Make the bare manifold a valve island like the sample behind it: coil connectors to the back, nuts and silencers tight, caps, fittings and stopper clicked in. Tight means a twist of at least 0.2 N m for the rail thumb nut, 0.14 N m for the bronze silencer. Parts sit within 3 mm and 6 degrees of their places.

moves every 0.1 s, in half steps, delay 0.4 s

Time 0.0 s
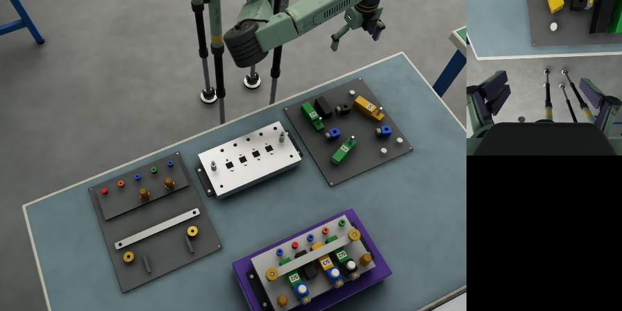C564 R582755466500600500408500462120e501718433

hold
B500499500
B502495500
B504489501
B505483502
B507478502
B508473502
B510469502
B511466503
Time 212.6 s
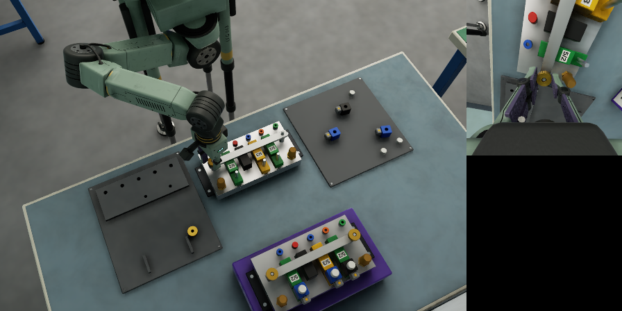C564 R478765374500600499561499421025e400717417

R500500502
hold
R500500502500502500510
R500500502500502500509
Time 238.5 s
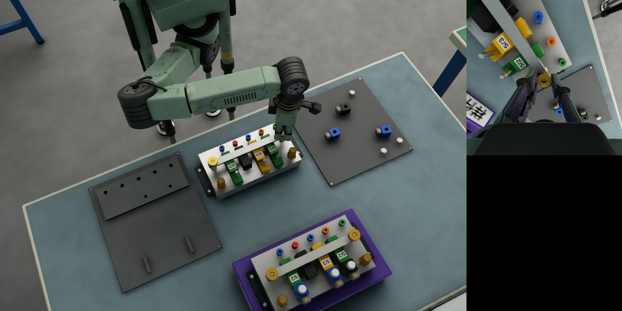C564 R528765397500600500545500589025e439718388

R500500500500620500500e497496503
R500500500500620500500e500502498
R500500500500620500500e498500500
R500500500500622500500e498498500
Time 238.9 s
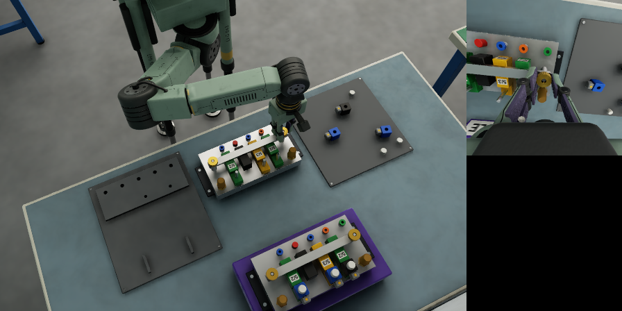C564 R528765397500600500595500532025e439718388

R500500500500622500500e495480512
R500500500500612500500e496486507
R500500500500572500500e498502500
R500500500500526500500
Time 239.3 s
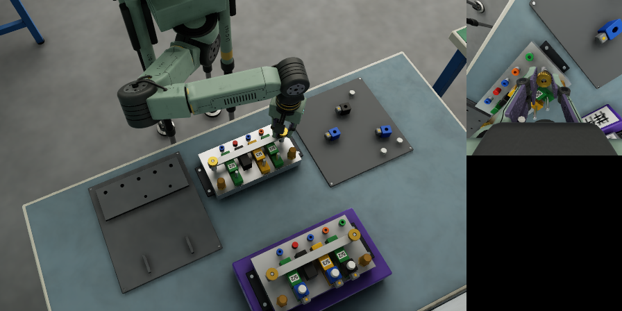C564 R528765397500600500584500446025e439717389

hold
hold
R500500502500500500510
R500500502500500500509
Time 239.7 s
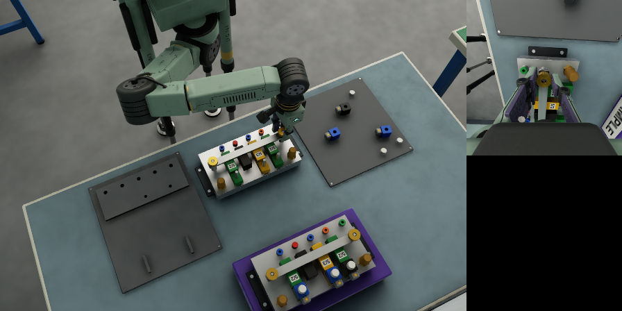C564 R527765397500600500545500411025e438716389

hold
hold
R500500498500492500500
R500500500500450500500
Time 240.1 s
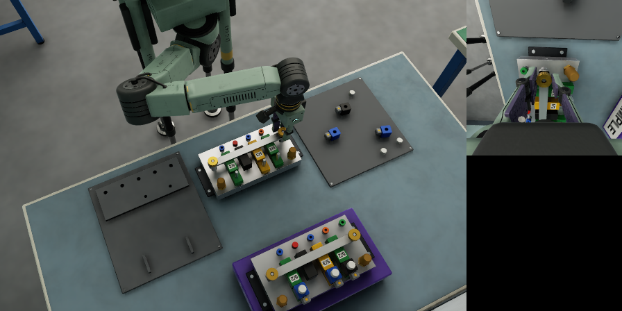C564 R528765397500600500545500411033e438716389

R500500500500406500500e510550473
R500500500500384500500
R500502500500380500500e512540481
R500502502500380500500e506520490
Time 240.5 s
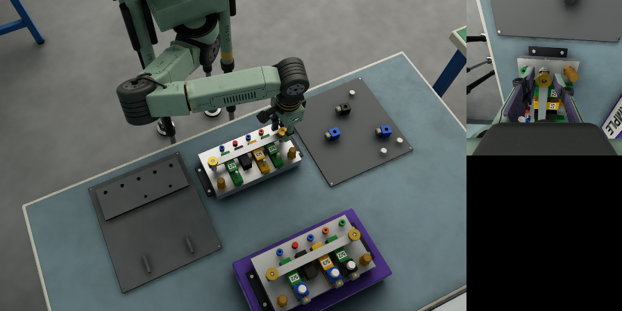C564 R527765397500600500557500418034e439718388

R500500502500380500500e501504498
R500500500500378500500e500500500
R500500500500380500500e500500500
R500500500500380500500e499494502
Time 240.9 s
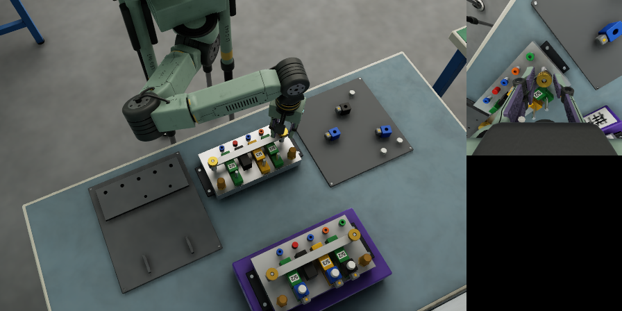C564 R527765397500600500600500502034e441726384

R500500502500380500500e500502498
R499500502500380500500e501506498
R500500500500380500500e500496502
R500500498500382500500e495494503
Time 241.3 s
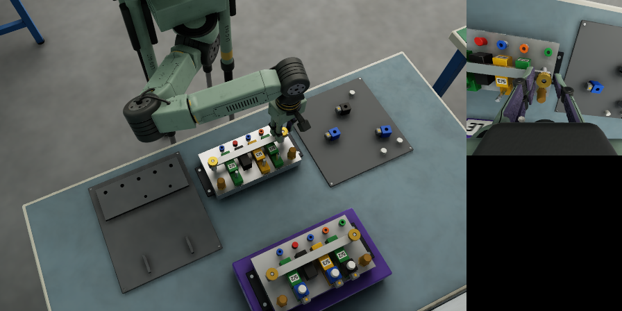C564 R527765397500600500561500579034e441726384

R500498500500380500500e496502499
R498500500500380500500e498500500
R500500500500378500500e500500500
R500500500500380500500e500502500
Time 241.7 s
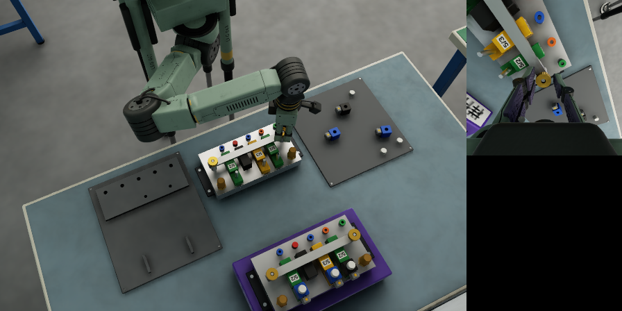C564 R527765397500600500478500598034e441726384

R500500498500380500500e497496503
R500500498500382500500e500504498
R500500500500382500500e501504498
R500500500500380500500e499494502
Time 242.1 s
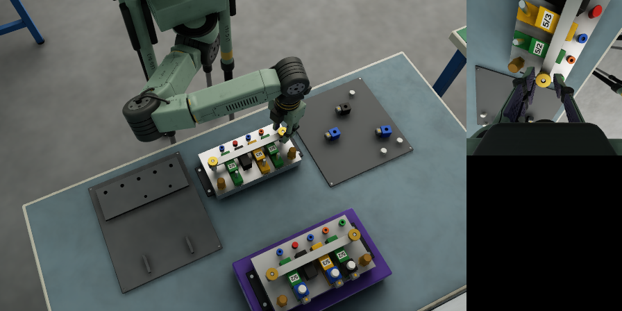C564 R527765397500600500415500553034e441726384

R500500498500380500500e502502500
R500500500500380500500e502502500
R502500500500380500500e503506497
R500500500500382500500e503504497
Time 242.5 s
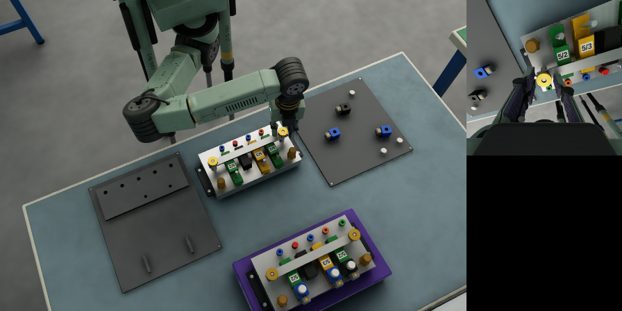C564 R527765397500600500409500458034e440726384

R500500500500386500466
R500502500498426500500
hold
R500498500500496500500
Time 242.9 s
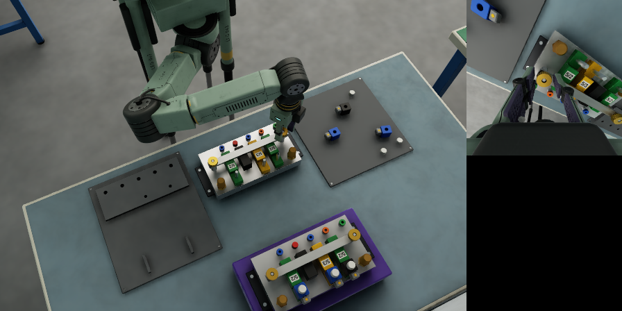C564 R527765397500600500464500407034e441728384

hold
R500498500
hold
hold
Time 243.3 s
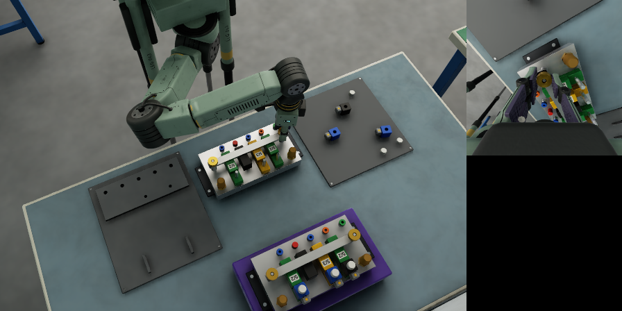C564 R527766397500600500497500400025e442731382

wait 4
R500496500500550500500e491470513
R500496500500598500500
R500496500500618500500
R500498500500622500500
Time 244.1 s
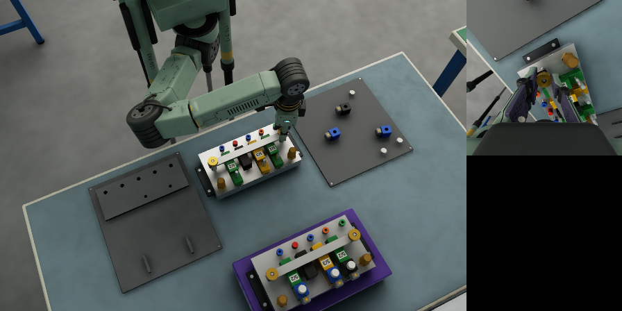C564 R527766397500600500496500400025e442731382

R500498500500620500500e490462519
R500498500500622500500e498486507
R500498500500622500500e499492504
R500498500500622500500e500498502
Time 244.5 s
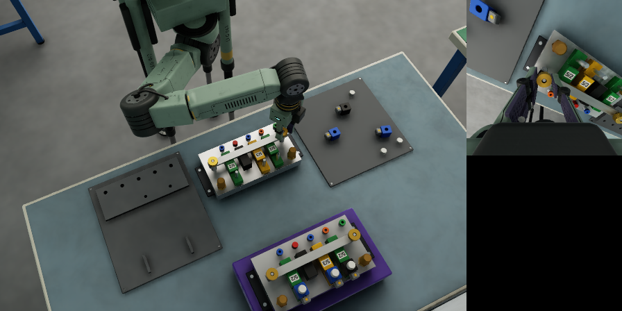C564 R527766397500600500419500441025e439720387

R500496500500620500500e501506498
R500496500500622500500e500502498
R500496502500620500500e496496501
R500496502500622500500e500498500
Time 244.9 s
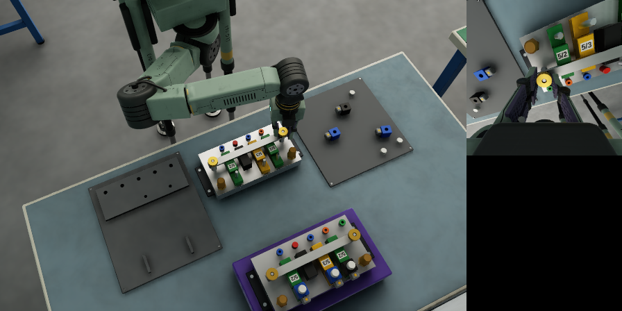C564 R527766397500600500403500526025e438718388

R500496502500622500500e502500500
R500496502500620500500e498498500
R500496502500622500500e498502499
R500496502500622500500e500504498
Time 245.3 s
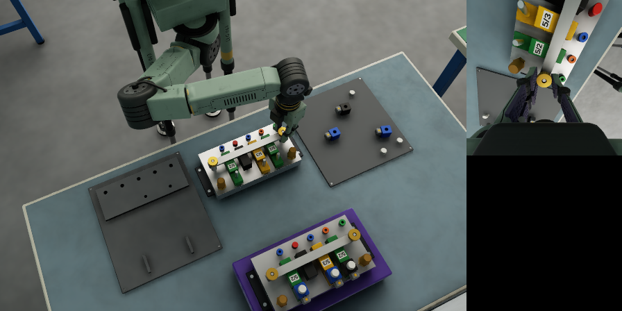C564 R528766397500600500449500586025e439718388

R500496502500618500500e496498501
R500496502500618500500e498498500
R500496502500622500500e501502498
R500496502500620500500e500500500
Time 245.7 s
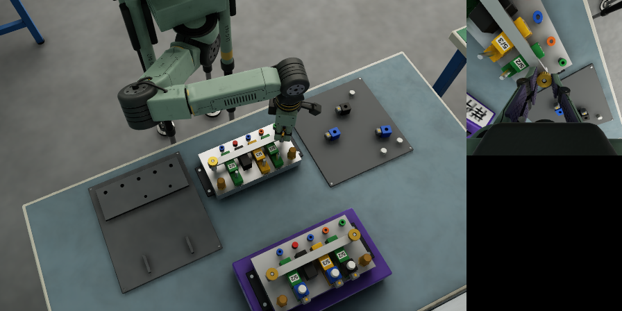C564 R528766397500600500536500593025e439719388

R500496502500622500500e500496502
R500498502500620500500e502502500
R500498502500620500500e499492504
R500498502500620500500e499492504
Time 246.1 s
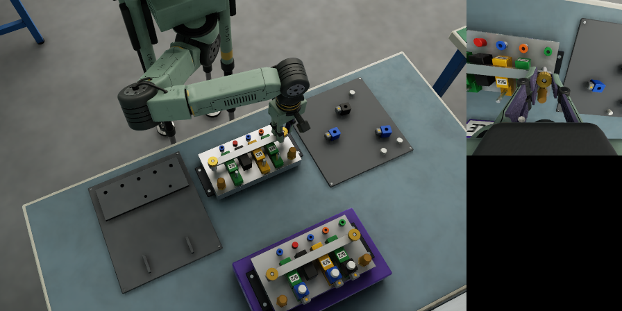C564 R527766397500600500595500532025e439719388

R500496502500620500500e497476513
R500496502500612500500e498484509
R502496501500572500500e500498500
R502496500500524500500
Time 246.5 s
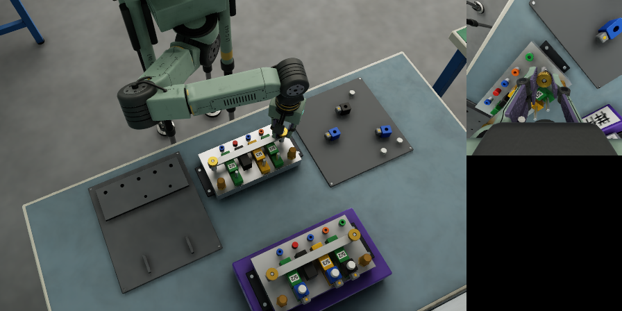C564 R527766397500600500578500438025e438718388

R502496500500504500500
hold
R502496500500500500510
R502496501500500500509
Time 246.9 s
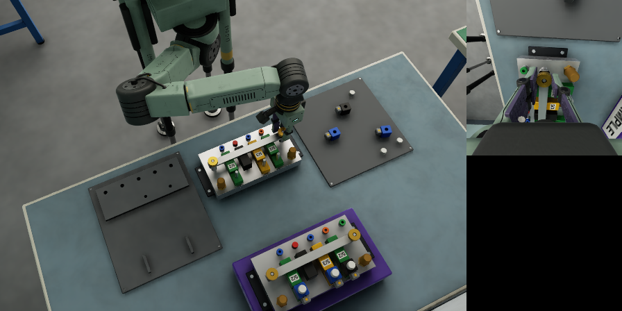C564 R527766397500600500545500411025e438716389

hold
hold
R498502499500490500500
R500502500500450500500
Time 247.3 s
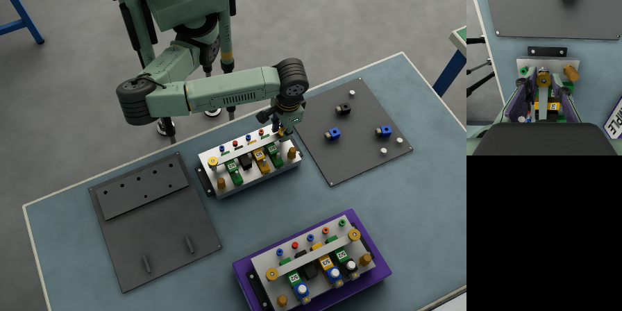C564 R528765397500600500544500410033e438716389

R500500500500408500500e512550472
R500500500500386500500
R500500500500382500500e510540481
R500500502500380500500e508522490
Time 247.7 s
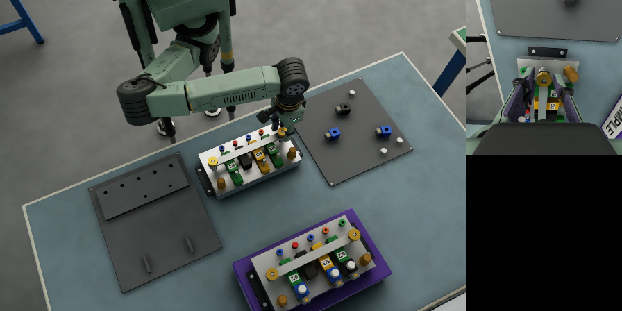C564 R528765397500600500557500418034e438718388

R500500502500380500500e504502499
R500502500498382500500e500496502
R500500500498380500500e500500500
R500498500500380500500e500500500
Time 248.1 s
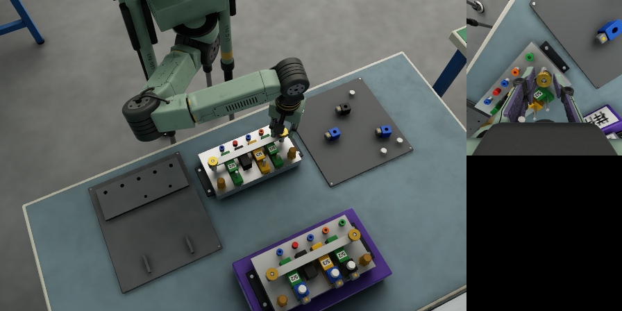C564 R528765397500600500600500500034e441727384

R500500500500382500500e498500500
R498500500500382500500e498500500
R498500500500380500500e498500500
R500500500500382500500e500500500
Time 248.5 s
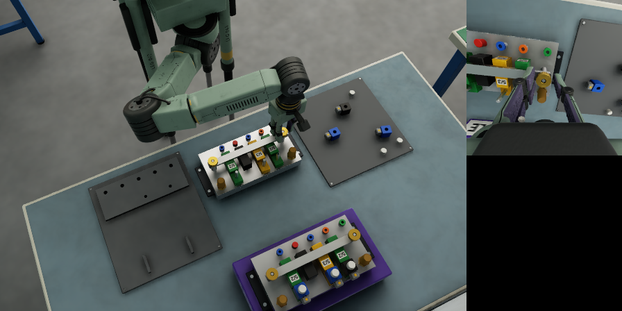C564 R528765397500600500572500570034e441726384

R500500500500382500500e500500500
R500500500500382500500e500500500
R500500500500382500500e500500500
R500500500500380500500e499496502
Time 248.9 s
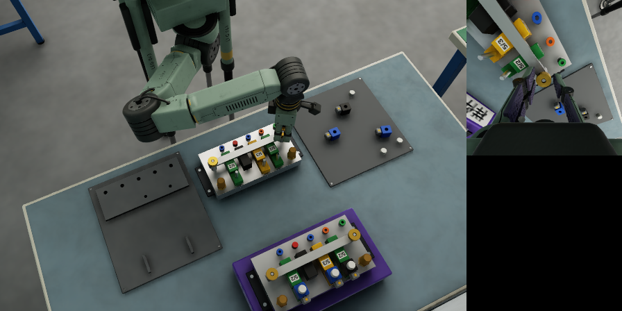C564 R527765397500600500493500600034e441727384

R500500500500382500500e500500500
R500500498500380500500e501504498
R500500498500388500466e497492503
R500500500500430500500e496486507
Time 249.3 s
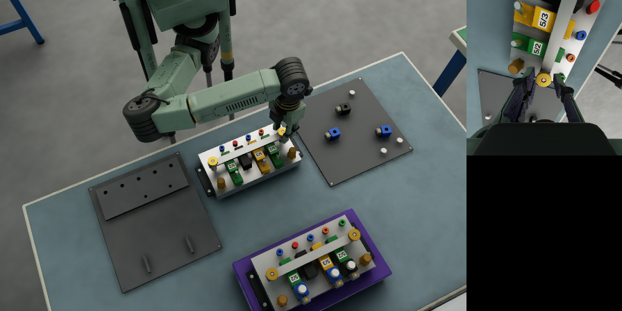C564 R527765397500600500419500559034e441726384

R500500500500476500500
R500500500
hold
hold
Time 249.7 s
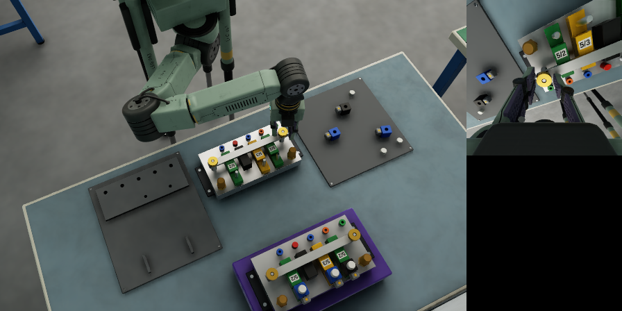C564 R527765397500600500401500488027e440725385

hold
hold
hold
R500500500500548500500
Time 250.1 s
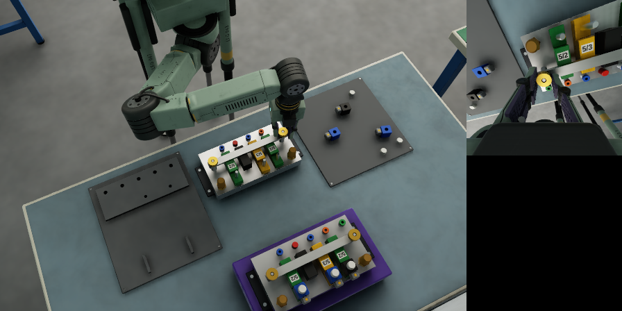C564 R527765397500600500401500488025e440725385

R500500500500598500500
R500500500500618500500e490462519
R500500500500618500500e496482509
R500500500500620500500e499492504
R500500500500620500500e502502500
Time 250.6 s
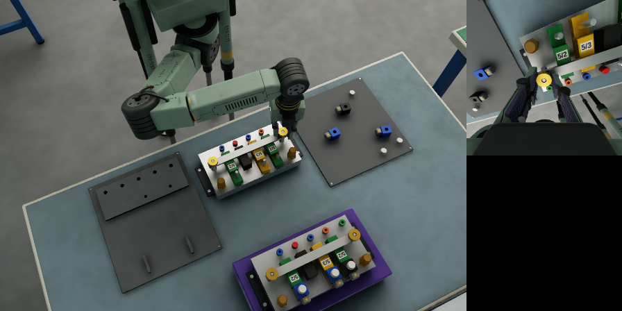C564 R527766397500600500401500512025e439720387

R500500500500620500500e500504498
R500500500500620500500e500496502
R500500502500620500500e502500500
R500500502500622500500e503504497
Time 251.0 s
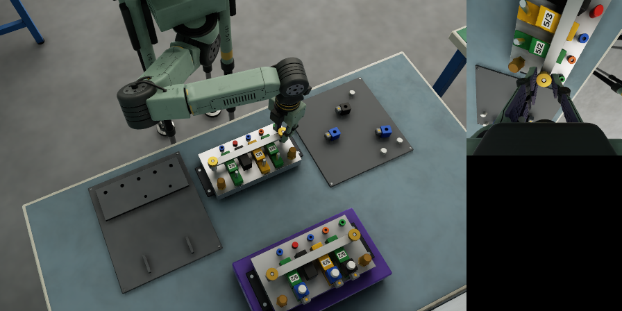C564 R527766397500600500455500590025e438718388

R500500500500622500500e502500500
R500500500500622500500e502500500
R500500500500620500500e501504498
R500498500502620500500e500500500
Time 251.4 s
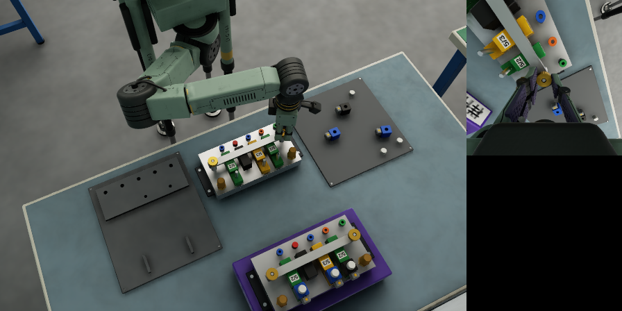C564 R528766397501600500530500595025e438719388

R500498502502624500500e499496502
R501498504502614500500e503504497
R501498504502572500500e502512493
R500498500500528500500
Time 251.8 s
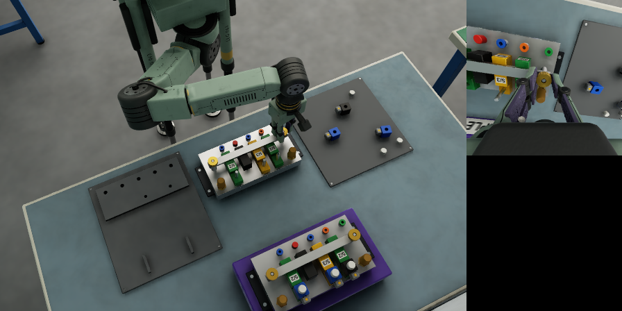C564 R528766397500600499593500537026e438719388

hold
hold
R500498500500502500500
hold
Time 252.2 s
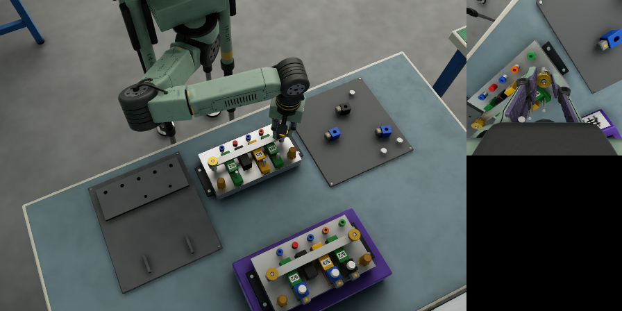C564 R528766397500600500596500473025e439720387

R500498500500522500500
R500498500500556500500e497490505
R500496500500562500500e500504498
R500498502500536500500
hold
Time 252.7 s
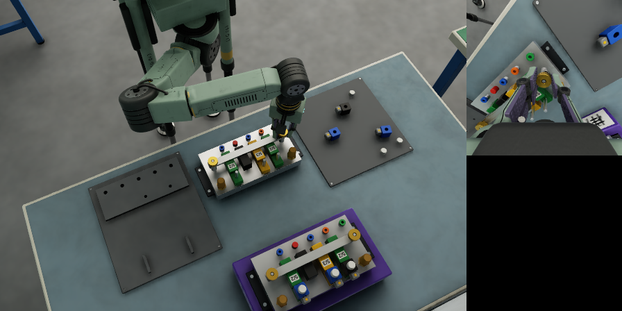C564 R528766397500600500595500467025e439719388

hold
R500498502502500500510
R500498502502500500509
hold
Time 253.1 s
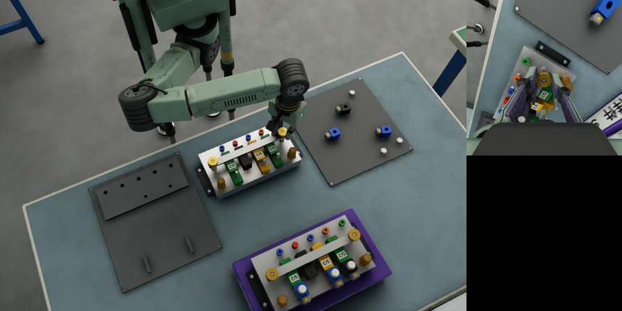C564 R527766397500600500582500442025e439719387

hold
R500500500
hold
hold
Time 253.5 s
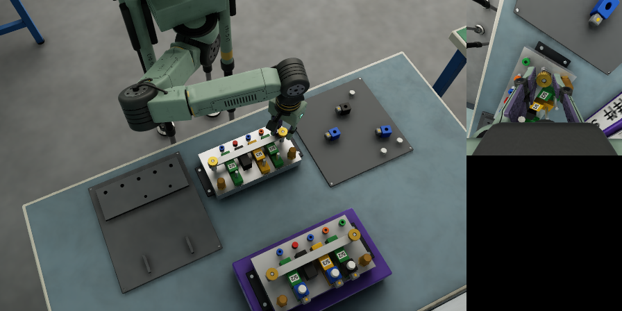C564 R528766397500600500582500442034e439719387

hold
hold
R500502500
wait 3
R500486500498500499500
R500470500
R500454500
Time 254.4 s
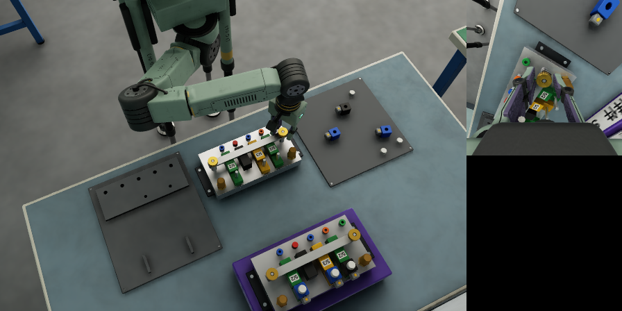C564 R527766397500600500582500442034e439719387

R505444503500496500504e513484503
R522446513500468500500
R543456527500436502500
R567474539500412502500
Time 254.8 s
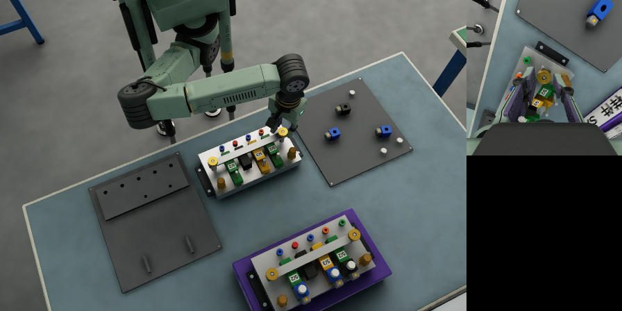C564 R528759397501600499582499442034e439717389

R586488551500396500500
R591502554500392500500e620530477
R592512556498392500500e622534485
R589522555500394500500e605516501
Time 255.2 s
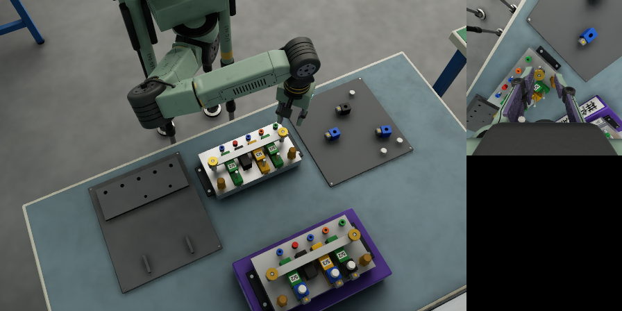C564 R536751402500600500598500480038e451716386

R589528553500392500500e595508510
R584536550500392498500e591520511
R582550548500390498500e581518513
R572564542500394498500e569526512
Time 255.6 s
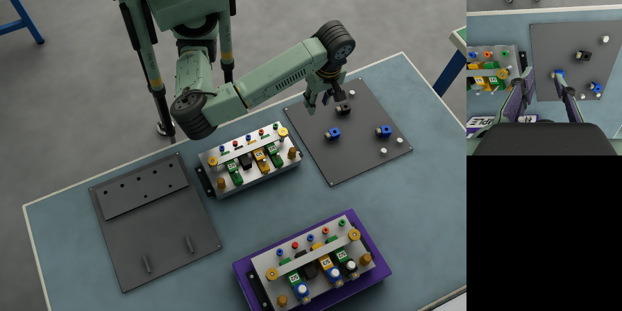C564 R558753415499600500577501564038e476721383

R557570533500402498500e555538507
R536566522501418498500e530526503
R516552508501442498500e506510499
R504532501500468498500
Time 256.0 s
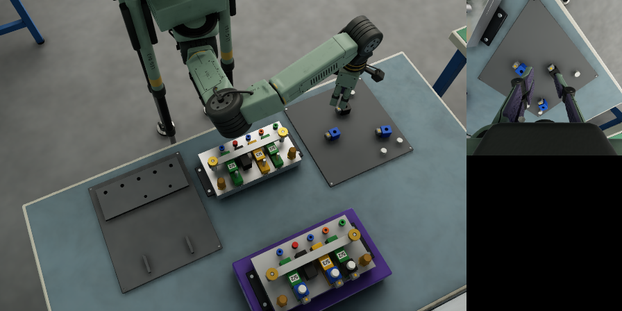C564 R573763424499600499518501598038e495725386

R502518500
hold
hold
hold
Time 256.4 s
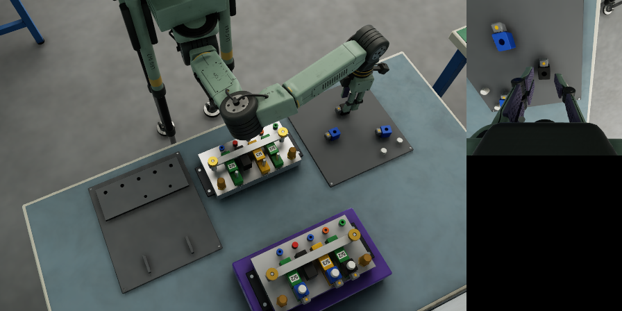C564 R578774427500600499472501596038e499729386

R500512498502502500500
R500522498
R500524498
R500522500
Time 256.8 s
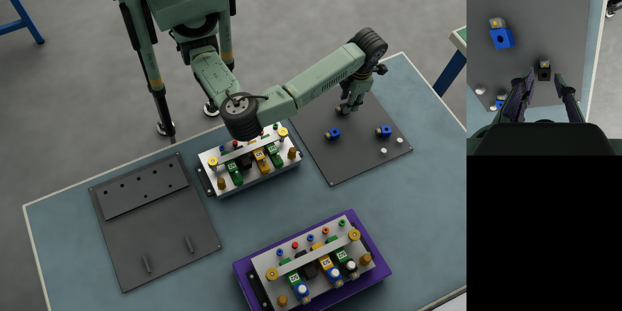C564 R578775427500600499472501596038e499730386

R500516500
R500508500
hold
hold
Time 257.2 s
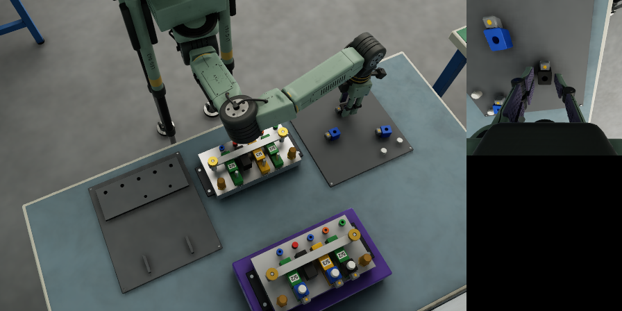C564 R578780427501600500473500596038e498732385

R500500500500500500462
hold
hold
hold
hold
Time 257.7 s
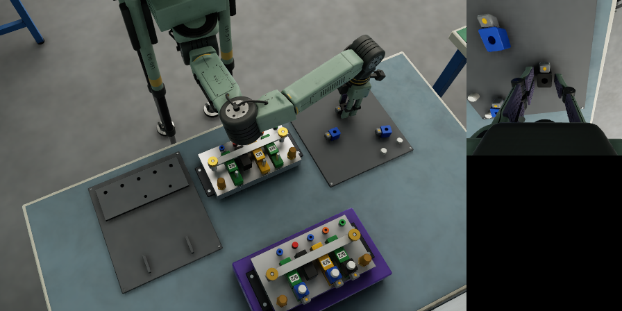C564 R578781427501600500473500596038e498733385

hold
hold
hold
R500486500
